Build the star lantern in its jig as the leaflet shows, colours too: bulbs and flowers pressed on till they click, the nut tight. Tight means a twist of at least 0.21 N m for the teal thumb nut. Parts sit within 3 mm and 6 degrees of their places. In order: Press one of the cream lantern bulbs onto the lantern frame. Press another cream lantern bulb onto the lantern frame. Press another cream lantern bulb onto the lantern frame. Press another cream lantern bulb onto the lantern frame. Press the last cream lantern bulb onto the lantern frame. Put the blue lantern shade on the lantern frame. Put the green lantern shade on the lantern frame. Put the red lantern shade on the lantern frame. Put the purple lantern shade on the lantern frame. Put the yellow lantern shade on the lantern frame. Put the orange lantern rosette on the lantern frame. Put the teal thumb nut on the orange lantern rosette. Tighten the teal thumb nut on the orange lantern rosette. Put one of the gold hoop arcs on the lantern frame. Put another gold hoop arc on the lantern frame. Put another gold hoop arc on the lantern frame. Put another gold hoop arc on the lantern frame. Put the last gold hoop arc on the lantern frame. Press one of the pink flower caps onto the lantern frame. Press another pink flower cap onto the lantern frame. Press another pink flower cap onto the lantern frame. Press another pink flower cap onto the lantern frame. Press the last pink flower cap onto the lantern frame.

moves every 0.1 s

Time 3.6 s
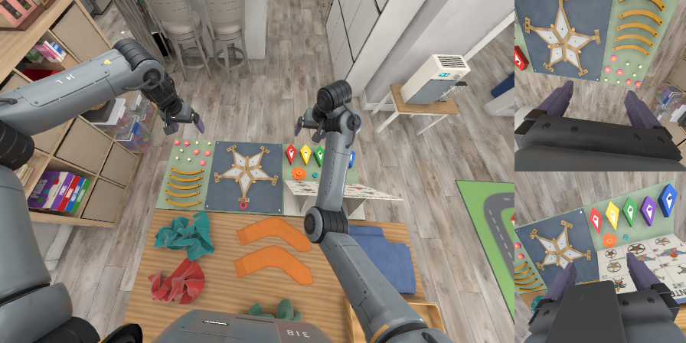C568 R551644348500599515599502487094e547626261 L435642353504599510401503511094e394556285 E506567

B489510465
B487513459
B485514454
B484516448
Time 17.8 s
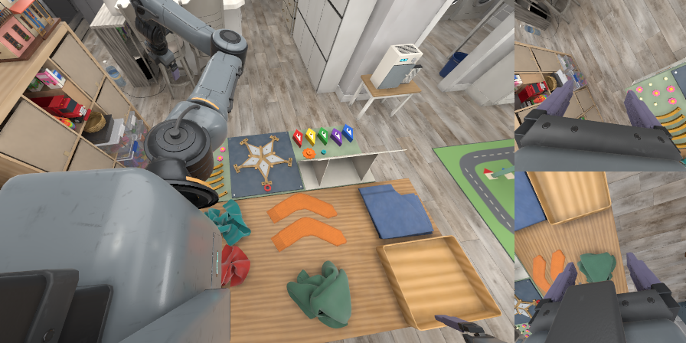C563 R619643202514599503504502400094e533625191 L399622436474589537577542452094e481570377 E586563

L488548420483486488500e492490502
Re500500500 L501547424483488487500e492491501
L511542431484491486500e492493501
L517534440486494487500e494495501
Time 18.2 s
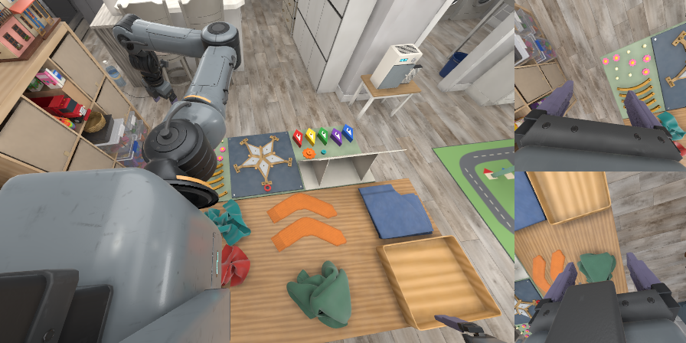C563 R619643202514599503504502400094e533625191 L399640407487598514589518458094e477566378 E586563

L518526452489496489500e496496501
L516518465491497492500e496497500
L511511478494498494500
L505505490
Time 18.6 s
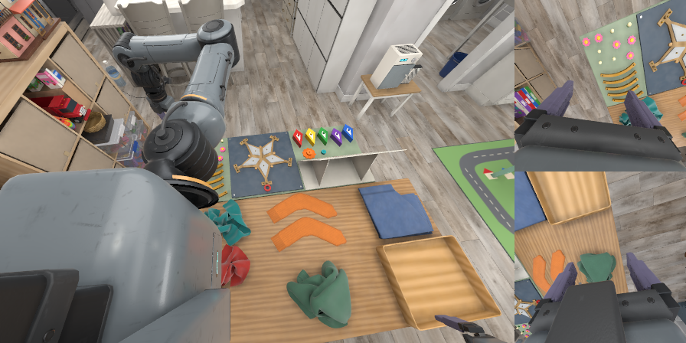C563 R619643202514599503504502400094e533625191 L406649390500600500592500461094e475565378 E586563

hold
hold
hold
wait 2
R500503500e500503500 L500503500e500502500
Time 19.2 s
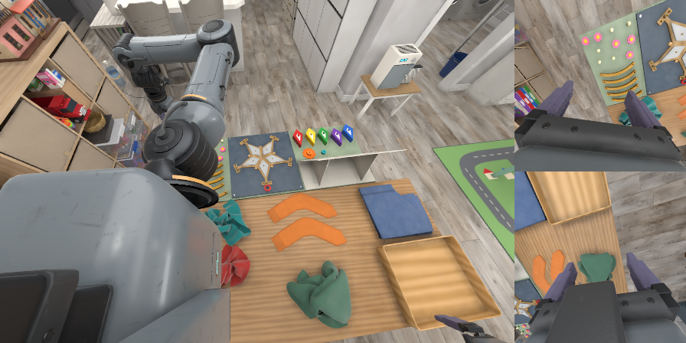C563 R619643202514599503504502400094e533625191 L406649390500600500592500461094e475565378 E586563

R500508500e500509500 L500508500e500507500
R500513500e500514500 L500513500e500514500
R500518500e500518500 L500517500e500518500
R500522500e500521500 L500522500e500520500
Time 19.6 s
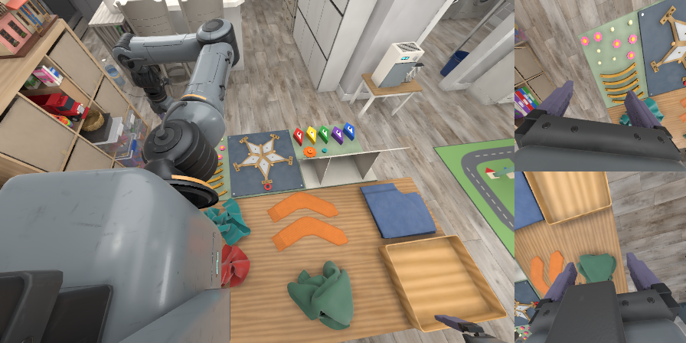C563 R618648202514599503504502400094e531630191 L405654391500600500592500461094e474569378 E586563

R500526500e499523499 L500526500e499522500
R500525500e499522499 L500525500e499522500
R500521500e499521500 L500521500e500520500
R500521500e499521500 L500521500e500521500
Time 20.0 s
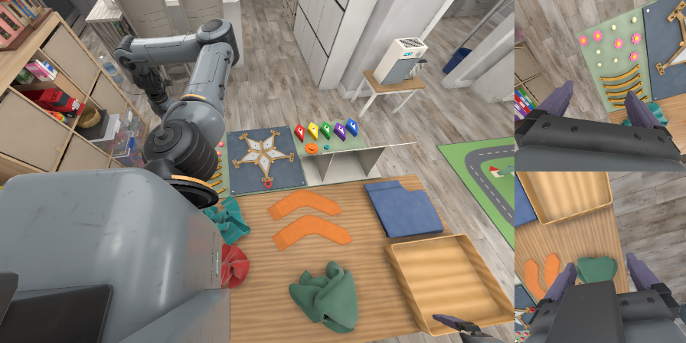C563 R620644202514599503505502400094e532626191 L405650389500600500592500462094e474565378 E586563

R500520500e500520500 L500520500e500521500
R500521500e500520500 L499520500e500520500
R500519500e500520500 L500520500e500520500
R500520500e500520500 L500520500e500520500
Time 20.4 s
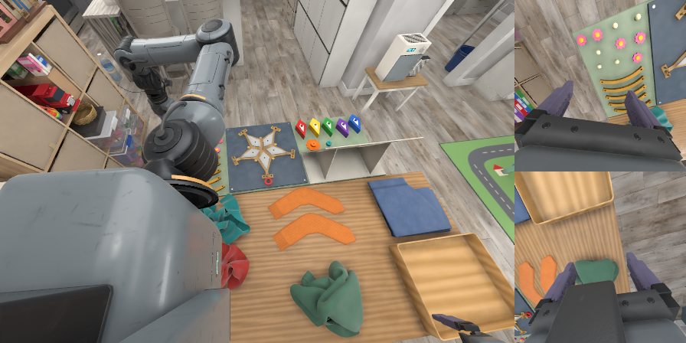C563 R620646202514599503505502400094e533627190 L405652388500600500592500462094e474566376 E586563

R500519500e500520500 L500519500e500519500
R500520500e500520500 L500520500e500520500
R500519500e500520500 L500519500e500520500
R500519500e500520500 L500519500e500520500
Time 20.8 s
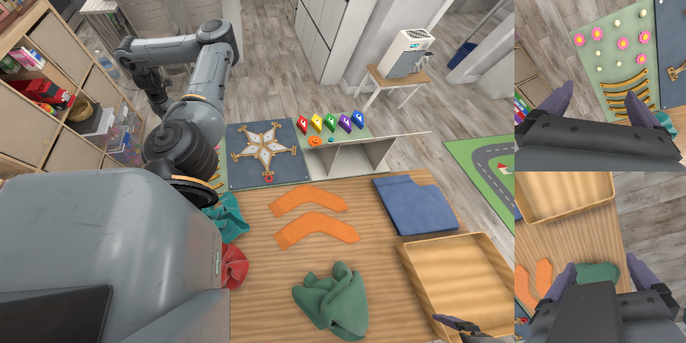C563 R620644203514599503505502400094e533626192 L405650389500600500593500462094e474565378 E586563

R500520500e500520500 L500520500e500520500
R500520500e500520500 L500519500e500520500
R500520500e500520500 L500520500e500520500
R500519500e500520501 L500520500e500520500
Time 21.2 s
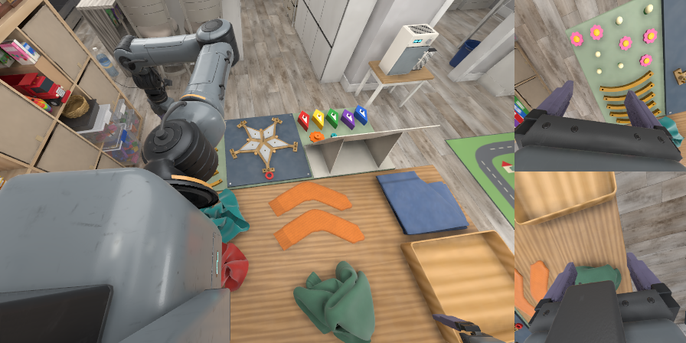C563 R614644198514599502502502400094e526626190 L405651392500600500591500459094e474565378 E586563

R500520500e500520500 L500520500e500521500
R500520500e500520500 L500519500e500520500
R500518500e501519501 L500518500e500520500
R500514500e502518502 L500514500e501520500
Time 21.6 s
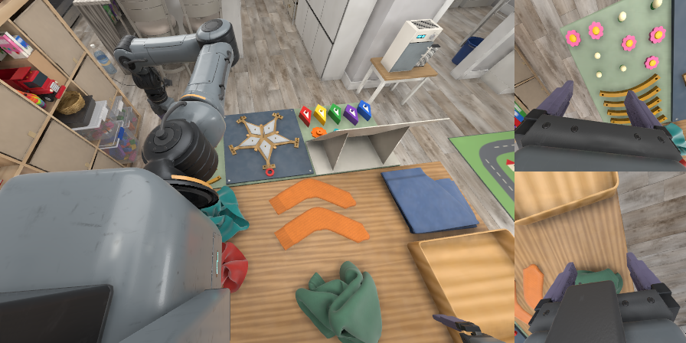C563 R621643203514599503505502400094e534626192 L406649390500600500593500462094e475565378 E586563

R500508500e501512501 L500508500e501513500
L501504500
hold
hold
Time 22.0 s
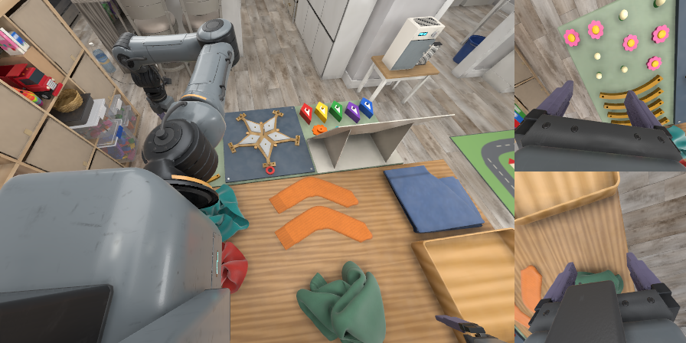C563 R619643201514599503505502400094e533626190 L405650388500600500592500461094e475565376 E586563

R500502500
hold
L500501500500500500460
R500500500 L500504500500500500460
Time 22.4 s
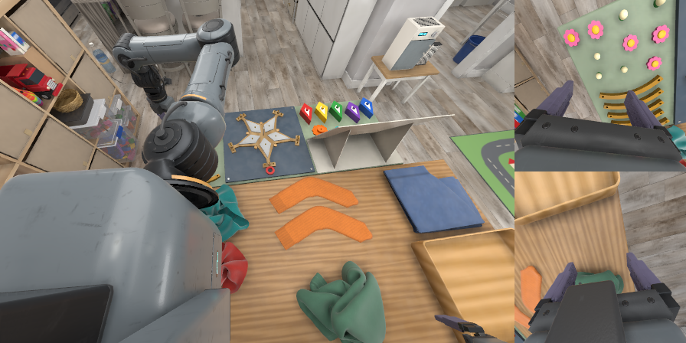C563 R620643201514599503505502400094e533626190 L405650388500600500592500461094e475565376 E586563

L499510500500500500460
L498519500e494496500
L498527499
L498530499
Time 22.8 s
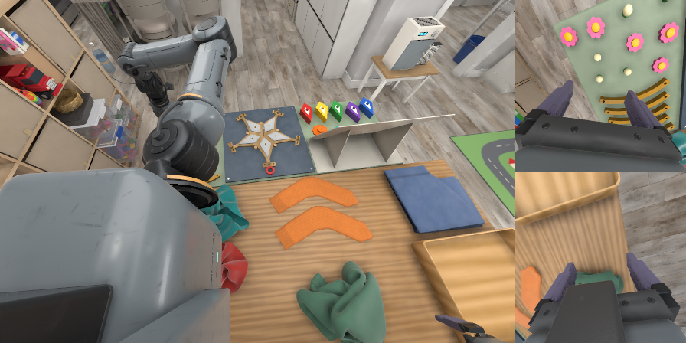C562 R617641205514599503504502400094e531623195 L404655394500600500592500461090e471562382 E586563

L498528499500500500460
L499521499500500500460
L499511500500500500469
L499505500
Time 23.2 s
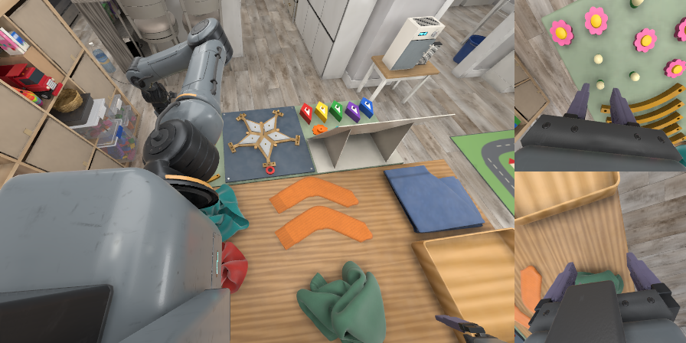C562 R618641205514599503504502400094e531623195 L403664394501600500592500461039e468563382 E586563

hold
hold
hold
L501506500500500501500
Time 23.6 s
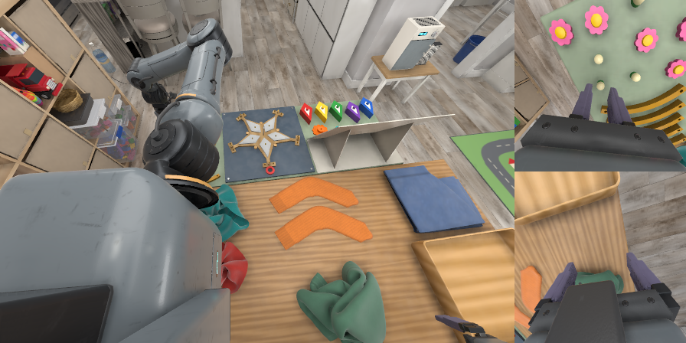C562 R618641205514599503504502400094e531623195 L403665394500600500592500461030e468563382 E586563

L501512500
L501516500
L499517500
L499513500
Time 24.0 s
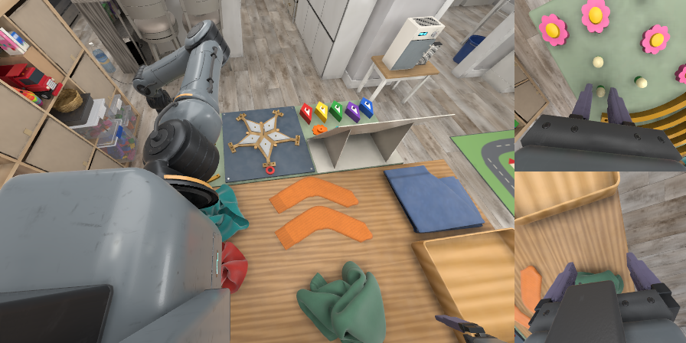C562 R617641205514599503504502400094e531623195 L403671394500600500592500461030e466564382 E586563

L500509500
L500505500
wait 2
L500500500500500500470
hold
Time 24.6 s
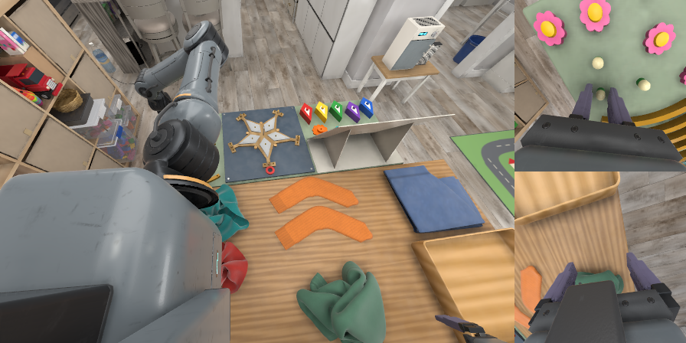C562 R618641205514599503504502400094e531623195 L403673394500600500592500461030e465565382 E586563

hold
hold
hold
hold
L500499500
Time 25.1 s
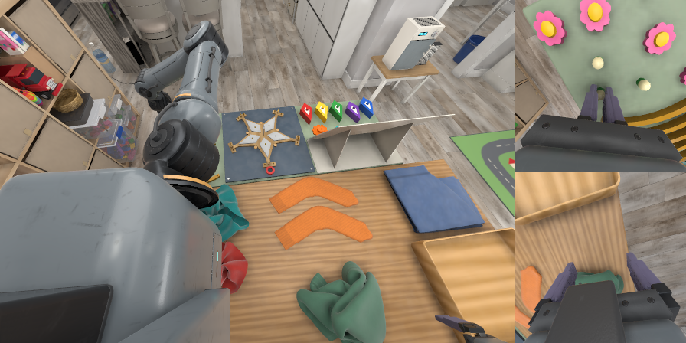C562 R618641205514599503504502400094e531623195 L403673394500600500592500461015e465565382 E586563

L501496500
L503492500
L512484499
L523477497
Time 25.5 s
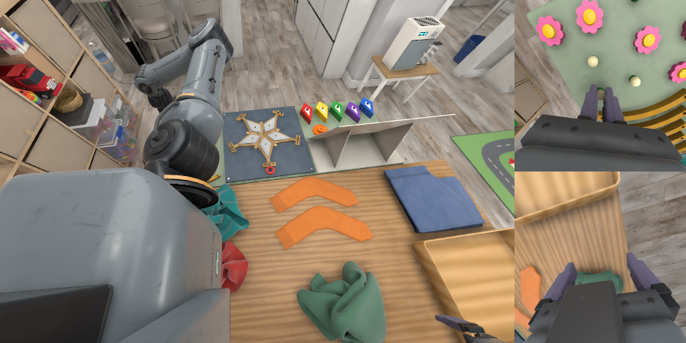C562 R617641205514599503504502400094e531623195 L407668393500600500592500461015e469563382 E586563

L536475495
L545477494
L550485493
L550493492
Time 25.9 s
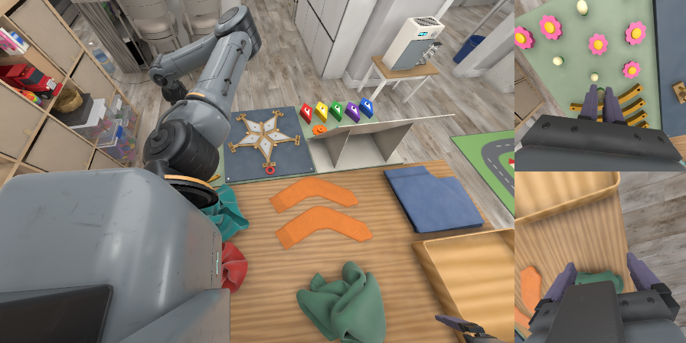C562 R618641205514599502504502400094e531623195 L424660391500600500592500461015e488556378 E586563

L550498492
L550499493
L552500493e541489478
L551501493
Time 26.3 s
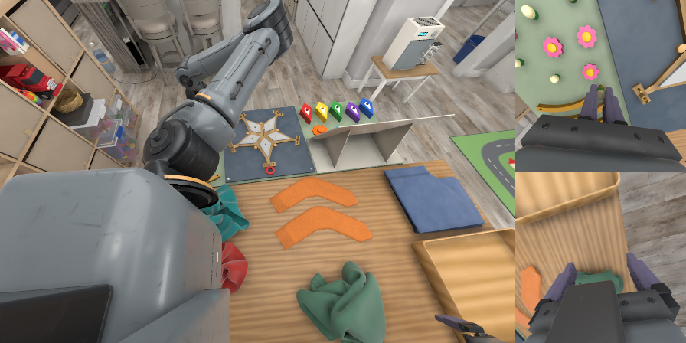C563 R620643201514599503505502400094e533626190 L450662381500600500592500462015e507553365 E586563

L551501493
L551500493
L550501493
L550502492
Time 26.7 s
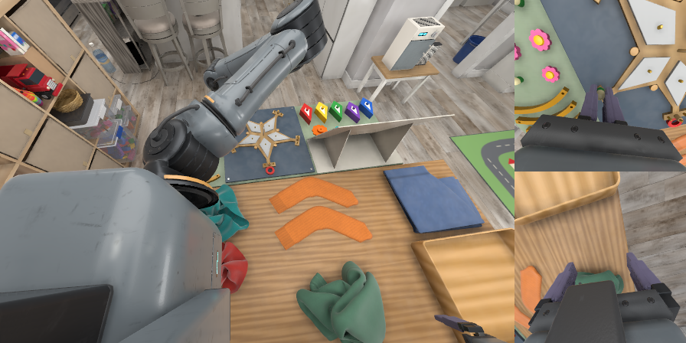C563 R619644201514599503505502400094e533626190 L469662378500600500592500462015e522548352 E586563

L551503492
L551504493
L551505493
L550505493
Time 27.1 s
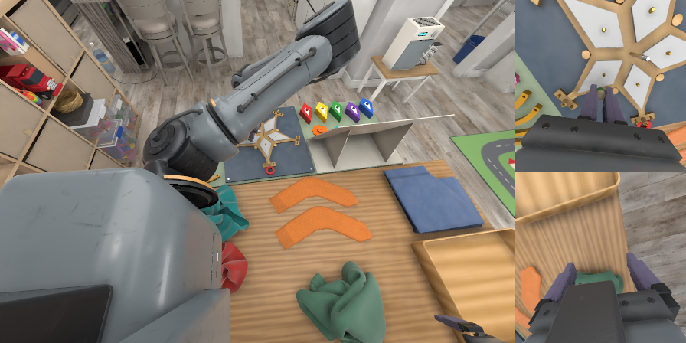C563 R619644201514599503505502400094e533626190 L492664375500600500592500462015e533545338 E586563

L546504494
L540503494
L528502496
L515502498
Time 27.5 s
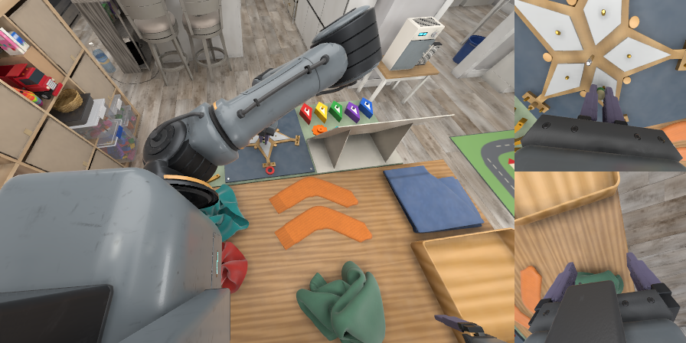C563 R620643201514599503505502400094e533626190 L509666372500600500592500462015e538543328 E586563

hold
L501500500
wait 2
L500501500
L500503500
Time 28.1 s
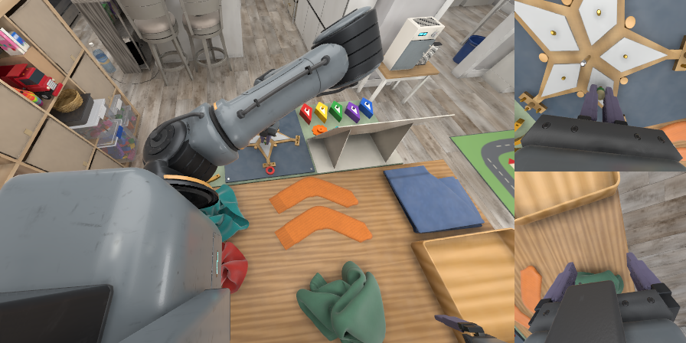C563 R619644201514599503505502400094e533626190 L510666372500600500592500462015e539543328 E586563

L500505499
L500506499
L500506499
L500506500
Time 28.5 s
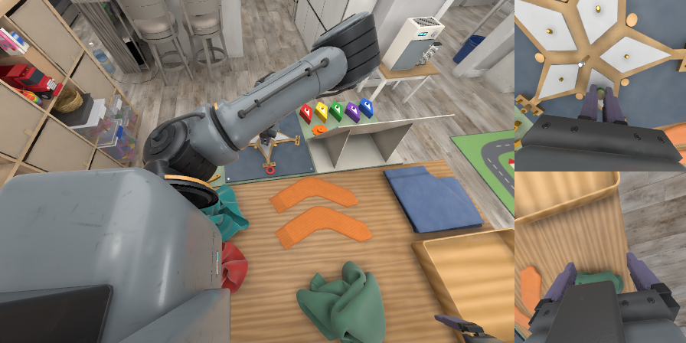C563 R619644201514599503505502400094e533626190 L510668372500600500592500462015e539545328 E586563

L500506500
L500505500
L500505500
L500505500
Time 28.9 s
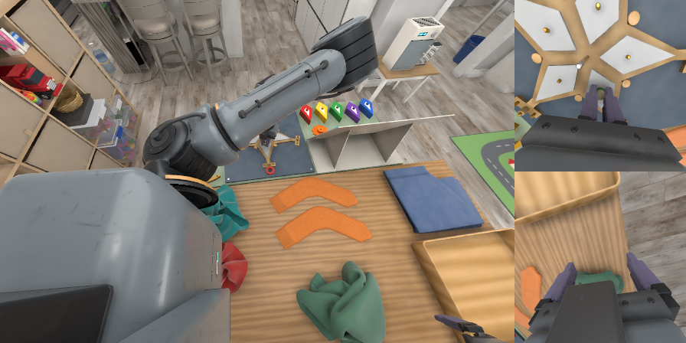C563 R620644201514599503505502400094e533626190 L510670372500600500592500462015e539547329 E586563

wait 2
L500502500500500500515
L500501500
L500500500
hold
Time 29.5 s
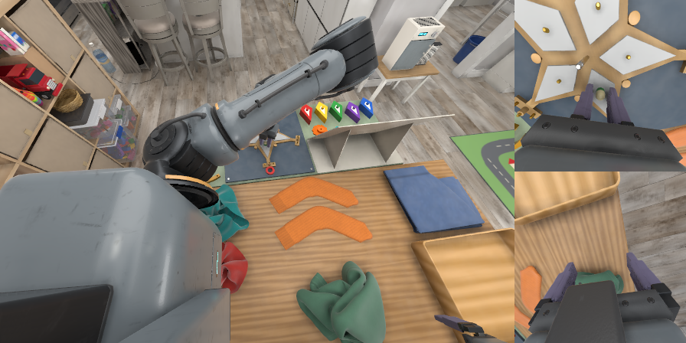C563 R619644201514599503505502400094e533626190 L510670372500600500592500462030e539547329 E586563

L500497500
L500494500
L500488500e497488498
L499484500
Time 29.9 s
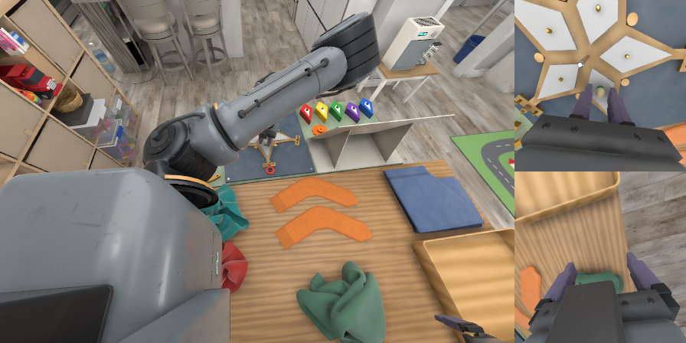C563 R619644201514599503505502400094e533626190 L510667372500600500592500462030e539544328 E586563

L496487501
L490492503
L476496507
L462499510
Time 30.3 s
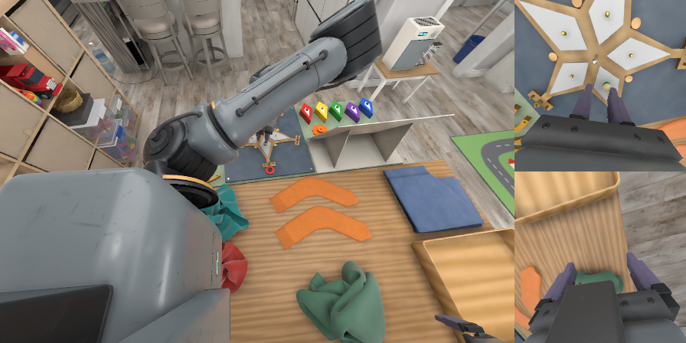C563 R620643201514599503505502400094e533626190 L505663373500600500592500462030e537542330 E586563

L453500513
L449500514
L447500514
L447500515
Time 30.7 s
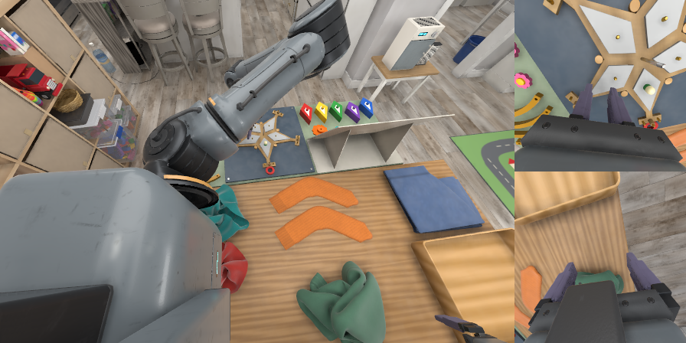C563 R620643201514599503505502400094e533626190 L483663379500600500592500462030e528546345 E586563

L447500515
L447500514
L447501514
L448501514
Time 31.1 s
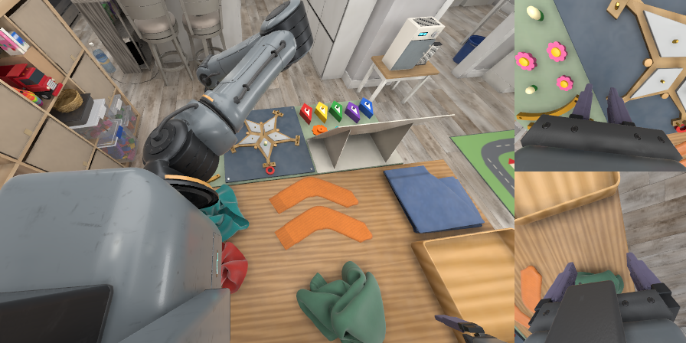C563 R619643201514599503505502400094e533626190 L463663385500600500592500462030e515552359 E586563

L448501514
L447502515
L447503515
L448504514
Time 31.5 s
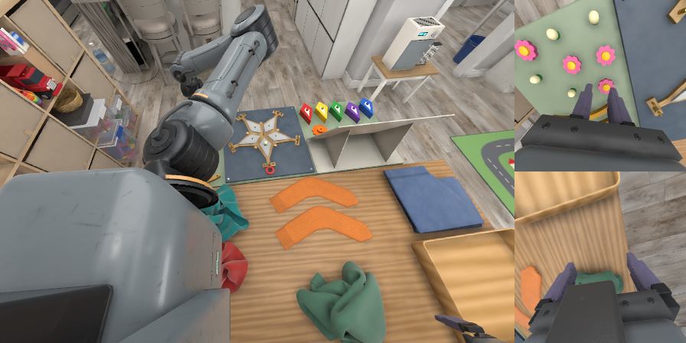C563 R619643201514599503505502400094e533626190 L437664392500600499592500462030e497558370 E586563

L447505514
L448505514
L452504513
L458504512
